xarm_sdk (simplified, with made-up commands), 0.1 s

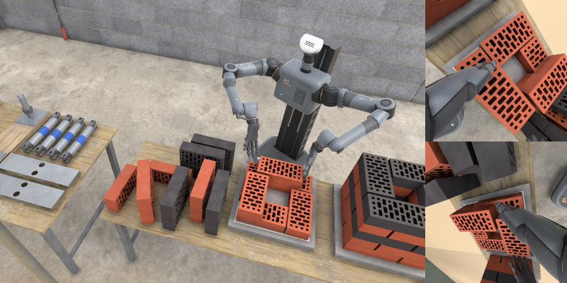R 623 109 299, 45 89 -9, 1 -11 -99, 28, tips 58 103 74, 33 142 97, 6 153 101, -22 144 98. L 506 288 223, 56 -71 -42, -7 -54 84, 33, tips 58 -103 74, 34 -148 90, 6 -158 95, -22 -149 91. Base. Camera 1605 646 1455, -52 -46 -72, -69 72 5
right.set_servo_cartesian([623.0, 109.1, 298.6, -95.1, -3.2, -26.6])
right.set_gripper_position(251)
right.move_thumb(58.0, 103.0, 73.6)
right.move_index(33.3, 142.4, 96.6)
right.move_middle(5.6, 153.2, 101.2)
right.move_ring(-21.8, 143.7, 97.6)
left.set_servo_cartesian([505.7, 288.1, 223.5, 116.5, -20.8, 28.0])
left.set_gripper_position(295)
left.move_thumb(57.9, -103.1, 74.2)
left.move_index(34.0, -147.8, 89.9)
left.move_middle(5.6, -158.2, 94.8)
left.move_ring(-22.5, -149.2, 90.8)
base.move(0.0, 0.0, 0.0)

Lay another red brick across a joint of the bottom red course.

right.set_servo_cartesian([625.7, 106.9, 300.9, -95.1, -3.1, -26.6])
right.set_gripper_position(249)
right.move_thumb(58.2, 102.9, 73.6)
right.move_index(33.2, 142.6, 96.5)
right.move_middle(5.6, 152.9, 101.6)
right.move_ring(-21.9, 143.9, 97.4)
left.set_servo_cartesian([524.5, 251.8, 224.8, 114.5, -20.9, 28.0])
left.set_gripper_position(176)
left.move_thumb(58.3, -102.9, 73.6)
left.move_index(33.4, -142.4, 96.7)
left.move_middle(5.6, -153.7, 100.6)
left.move_ring(-21.9, -144.6, 96.7)
base.move(-0.1, 0.0, 0.1)
